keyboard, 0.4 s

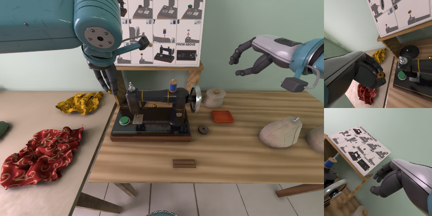R 236 171 348, -18 81 55, -25 -58 78, 22, tips 15 28 124, 23 65 126, 7 65 125. L -167 232 312, 0 100 -1, 73 0 -68, 19, tips 15 -29 124, 24 -62 125, 7 -62 125. Base. Head 0 46. Camera 539, 0 72 70, 100 0 0

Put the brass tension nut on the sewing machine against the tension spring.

L> d8 r21 w13 q16 x15
